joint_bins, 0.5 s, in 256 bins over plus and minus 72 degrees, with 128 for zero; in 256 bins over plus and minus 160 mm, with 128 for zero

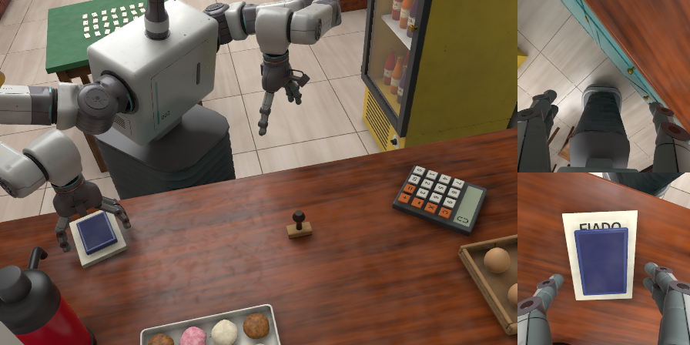R joints 69 132 -50 125 -65 85 117, 314 -487 35, 0 0 -100, 44 90 0, 116, tips 0 -67 146, 12 66 147, -12 66 147. L joints 116 20 -76 90 -79 108 -17, 490 -3 108, 0 0 -100, 0 -100 0, 126, tips 0 75 145, 12 -74 147, -12 -74 147. Torso joints 150. Camera 1016 -754 791, -46 56 -69, 82 57 -8

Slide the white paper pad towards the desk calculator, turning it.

127 128 125 129 126 125 129 227 128 129 128 128 127 128 128 127 128 128 128 128 128 128 128 128 255 128 128 128 128 128 128 128 128 128 128
